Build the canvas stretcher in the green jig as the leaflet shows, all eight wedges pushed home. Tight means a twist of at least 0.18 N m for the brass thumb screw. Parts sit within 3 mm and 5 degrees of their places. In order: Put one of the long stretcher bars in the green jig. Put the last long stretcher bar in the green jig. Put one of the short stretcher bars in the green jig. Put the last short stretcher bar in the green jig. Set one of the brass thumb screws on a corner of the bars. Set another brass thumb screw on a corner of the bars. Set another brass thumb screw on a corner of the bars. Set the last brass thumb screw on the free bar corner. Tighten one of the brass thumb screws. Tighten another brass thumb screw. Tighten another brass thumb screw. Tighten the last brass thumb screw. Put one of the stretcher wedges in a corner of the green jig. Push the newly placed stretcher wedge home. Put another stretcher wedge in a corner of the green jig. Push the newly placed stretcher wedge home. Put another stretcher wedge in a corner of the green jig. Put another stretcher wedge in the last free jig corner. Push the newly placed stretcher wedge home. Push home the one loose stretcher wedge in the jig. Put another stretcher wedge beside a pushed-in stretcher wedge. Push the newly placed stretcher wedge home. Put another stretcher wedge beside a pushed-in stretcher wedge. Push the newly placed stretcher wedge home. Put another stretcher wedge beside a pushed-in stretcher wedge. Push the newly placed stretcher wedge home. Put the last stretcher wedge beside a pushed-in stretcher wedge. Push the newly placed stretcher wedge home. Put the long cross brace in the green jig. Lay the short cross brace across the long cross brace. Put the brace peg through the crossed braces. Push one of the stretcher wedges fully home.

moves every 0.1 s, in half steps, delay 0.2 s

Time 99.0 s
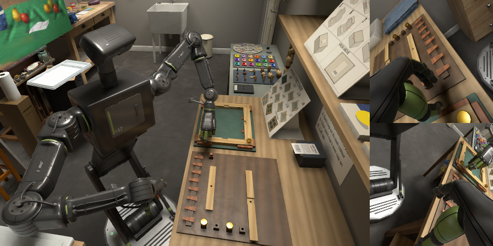C538 R461691385500600500510500599096t515488623i521606624m504606625r487607622l472604602e392638337 L519706484500600501517499599036t515479624i524428626m507428625r490459565l479461559e507606556

L517496381r500501501e561602471
L513496378
L512496376
L508496373499498496500
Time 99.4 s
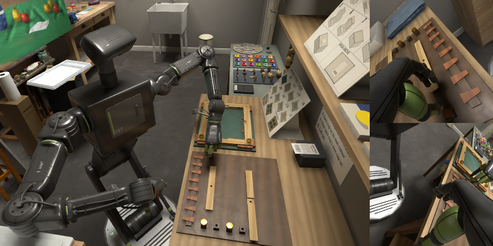C538 R462691384500600500510500600096t515488623i521606624m504606625r487607622l472604602e392638337 L523706458500600501517499599036t515479624i524428626m507428625r490460566l479461560e521628549

L498496371
L490496374
L479496376
L475496375
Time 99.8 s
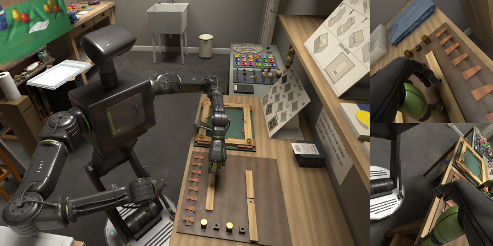C538 R462691384500600500510500600096t515488623i521606624m504606625r487607622l472604602e392638337 L525706431501600501515499599036t515479624i524428626m507428625r490460566l479461560e528660529

L469498376
L466498379
L465498385
L466498392498500498500
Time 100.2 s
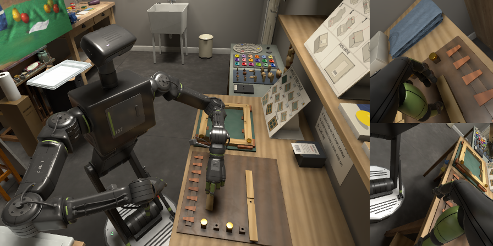C538 R461691384500600500510500599096t515488623i521606624m504606625r487607622l472604602e392638337 L519706404501600501515499599036t515479624i524428626m507428625r490460566l479461560e529673500

L471504407
L478510424
L485520450
L490528476
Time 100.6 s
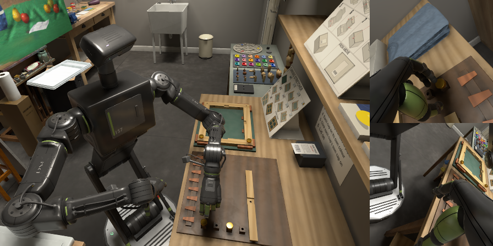C538 R461691384500600500510500599096t515488623i521606624m504606625r487607622l472604602e392638337 L513707383501600501515499599036t515479624i524428626m507428625r490460566l479461560e526676479

L497522493
L498506500
hold
L500498502
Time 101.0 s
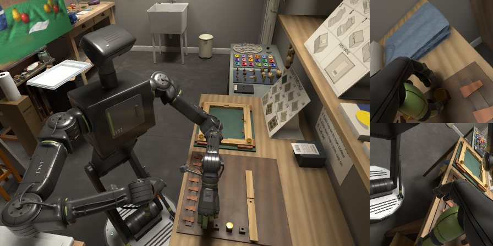C538 R461691384500600500510500599096t515488623i521606624m504606625r487607622l472604602e392638337 L512712379502600500515499599036t515479624i524428626m507428625r490460566l479461560e524678476

hold
hold
L499498504
L501498506
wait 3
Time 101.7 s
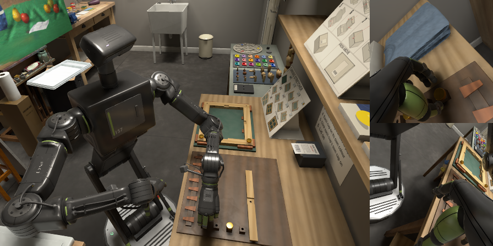C538 R461691384500600500510500599096t515488623i521606624m504606625r487607622l472604602e392638337 L513712380502600500515499599036t515479624i524428626m507428625r490460566l479461560e524678476

L498512500t500499500i500501500m500501500
L498524500
L498528500
L498522500
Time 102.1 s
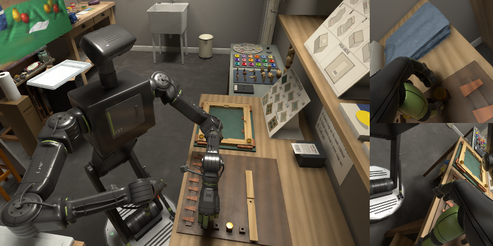C538 R461691384500600500510500599096t515488623i521606624m504606625r487607622l472604602e392638337 L512714379501600500515499599035t515478624i524428626m507428625r490460566l479461560e523679476

L498512502
hold
hold
Lt500495500i500506500m500505500
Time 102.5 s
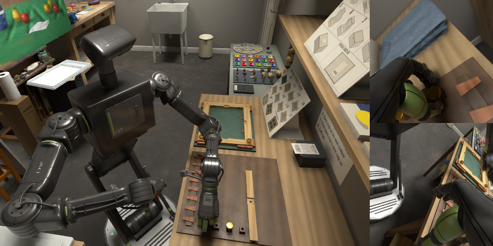C538 R461691384500600500510500599096t515488623i521606624m504606625r487607622l472604602e392638337 L512718379502600500515499599034t515478624i524428626m506429625r490460566l479461560e522680477

hold
L500498502t500495500i500507500m500505500
Lt500496500i500505500m500505500
Lt500496500m500505500
Lt500499500m500501500
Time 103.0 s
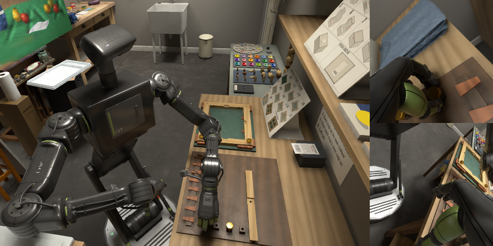C538 R461691384500600500510500599096t515488623i521606624m504606625r487607622l472604602e392638337 L512718379502600500515499599023t515473624i524435626m506434625r490460566l479461560e522680477

Lt500492498i499505498m500503498r500500499l500500499
Lt501484495i498508497m499507497r500500497l501500497
Lt501480493i498510496m499509496
L500490502t501484495i499508498m500507497r500500497l501499497
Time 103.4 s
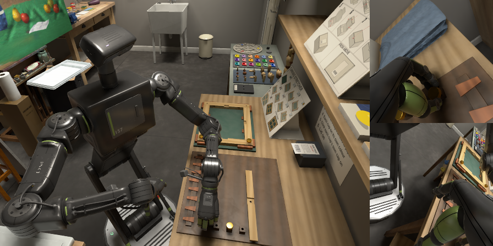C538 R461691384500600500510500599096t515488623i521606624m504606625r487607622l472604602e392638337 L512718379502600500515499599020t515471624i524438625m506435625r490460565l479461558e522680477

L500482502t501487496r500500497l501500497
L500472502t501488497r500500497l500500498
L500464502r500500497l500500498
L501448506t502485495i498508497m499508497r500500497l500500498
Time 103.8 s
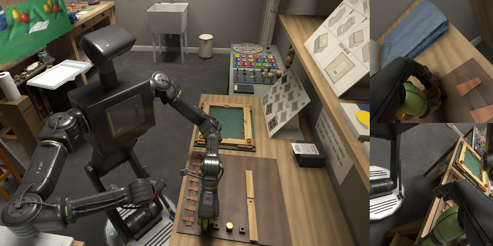C538 R461691384500600500510500599096t515488623i521606624m504606625r487607622l472604602e392638337 L512715379501600500515499599019t515470624i524438626m507435625r490460561l479461555e523679476

L504440519t502482495i498509497m499509497l500499498
L510454553t502480494i498510497m499510497r500499498l500499498
L518474587t502481494
L523488610l500499499
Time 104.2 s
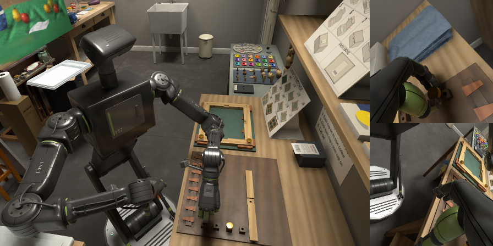C538 R461691384500600501510499599096t515488623i521606624m504606625r487607622l472604602e392638337 L514705384502600500515500599018t515470624i524438625m506436625r490460558l479460552e526675480

L525496621r499499499
L525500623
L525500621t502483494i498509497m500509496r500499499l500499499
L525498621
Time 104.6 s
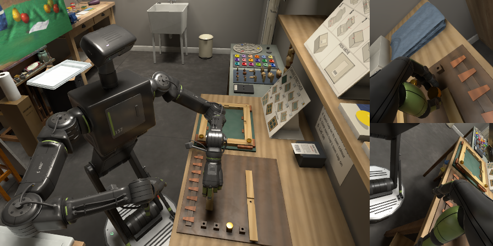C538 R461691384500600500510500599096t515488623i521606624m504606625r487607622l472604602e392638337 L519703409502600500515500599018t515470624i524438626m506436625r490459557l478459551e529672505

L525498623
L525498623502496500500t502482495r499498499
L527498621502488500500t502481494i499510497
L530498620500476500500
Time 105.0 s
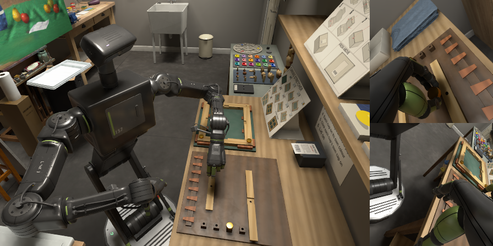C538 R461691384500600500510500599096t515488623i521606624m504606625r487607622l472604602e392638337 L524703436503600500514500599018t515470624i523438626m506436625r490458556l478458551e527656534

L530498620500466500500
L532498618502460500500e460314537
L536498617502458500500t501484495i498508497m500508497e454348518
L541496616500456498500t501483495
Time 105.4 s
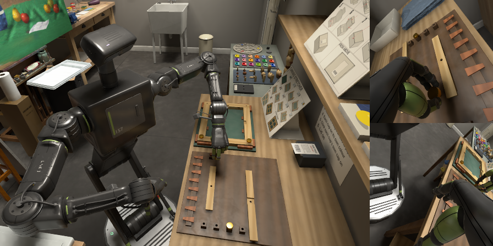C538 R461691385500600500510500599096t515488623i521606624m504606625r487607622l472604602e392638337 L531704461502600501492499600018t515470624i524439626m506436625r489457556l478458551e519618549

L541496616500452498500t501485496i498507498m500507497
L543496616500450500500t501487496i499506498m500506497
L543498616500450500500t501486496i499507498m500507497
L545500615502450500500
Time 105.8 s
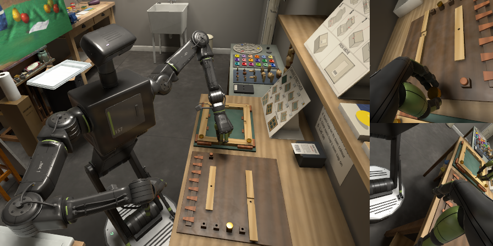C538 R462691384500600500510500599096t515488623i521606624m504606625r487607622l472604602e392638337 L540703486502600501457500590019t515471624i524438626m506436625r489457556l478458551e507600554

L547498613502450500500m500507498
L550498611502448500500
L552498610502446500500
L556496609502446500500t501485496m500508497
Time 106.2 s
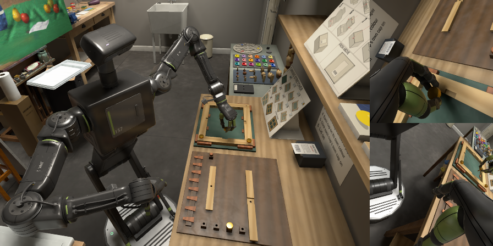C538 R462691385500600500510500599096t515488623i521606624m504606625r487607622l472604602e392638337 L551703512501600501426500568019t515471624i524438625m506436625r489457556l478458551e496599560

L558496609500448498500t501486496m500507497
L561496607500450498500t501484495i498508497m500508496e485524515
L561496606502450500500t501482495i498509497m500509496e498522510
L561496606502450500500t502481494e514518501
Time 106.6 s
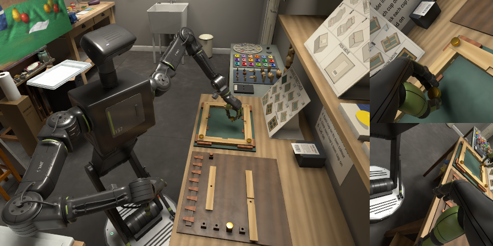C538 R461691385500600500510500599096t515488623i521606624m504606625r487607622l472604602e392638337 L564703535501600501406501534018t515471624i524439625m506436625r489457556l478458551e492602563

L563496606502452498500
L563496606502454498500
L563494606502456498500
L562494602500460498500
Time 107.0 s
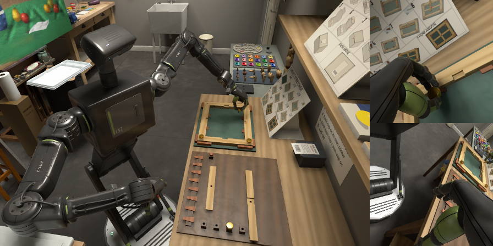C538 R461691385500600500510500599096t515488623i521606624m504606625r487607622l472604602e392638337 L577703558500600501400500497018t515471624i524439625m506436625r489457556l478458551e496606562

L555498592500464500500
L546508576502472500500
L536518558502478498500
L520528532502486498500
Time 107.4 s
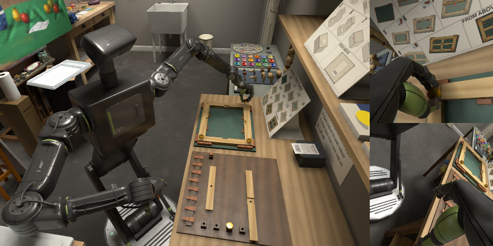C538 R461691385500600500510500599096t515488623i521606624m504606625r487607622l472604602e392638337 L589704579499600500404500471018t515471624i524439625m506436625r489457556l478458551e503615562

L508532512502494500500
L500520502502498500500t502484495i499508497m500508497
L498504500t501487496i499506498m500507498
hold
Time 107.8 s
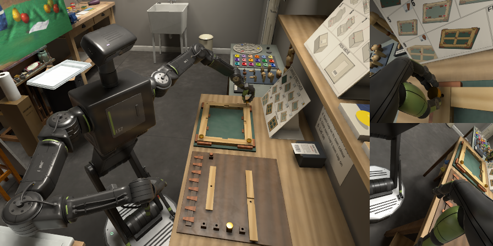C538 R462691385500600500510500599096t515488623i521606624m504606625r487607622l472604602e392638337 L592710583499600501407500464018t515471624i524439625m506436625r489457556l478458551e508620559

hold
Lm500507497
hold
L495496495
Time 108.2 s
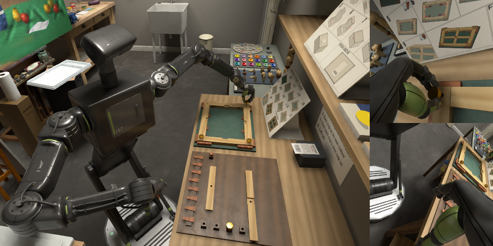C538 R461691385500600500510500599096t515488623i521606624m504606625r487607622l472604602e392638337 L592710583500600501407500464019t515471624i524439625m506436625r489457556l478458551e508620559

hold
hold
hold
L498500500502500498500
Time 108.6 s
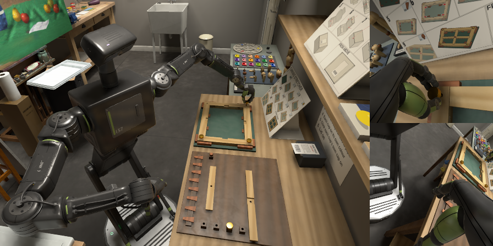C538 R461691385500600500510500599096t515488623i521606624m504606625r487607622l472604602e392638337 L592710583500600501407500464019t515471624i524439625m506436625r489457556l478458551e508620559

L500504500
L500504498502500498500
hold
L496500497
